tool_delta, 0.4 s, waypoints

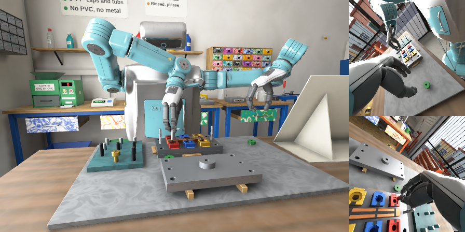R -5 155 588, -1 100 -5, -34 -5 -94, 1, tips 14 39 124, 25 58 126, 6 53 124. L 307 101 671, 0 100 0, 96 0 26, 41, tips 15 -18 124, 23 -74 126, 7 -74 125. Base. Camera 1136, 0 19 98, 100 0 0

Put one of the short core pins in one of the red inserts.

R501499506500501500499t503509497i498492497m500499499 L500500500t499501500i500500500m500500500 B500500500
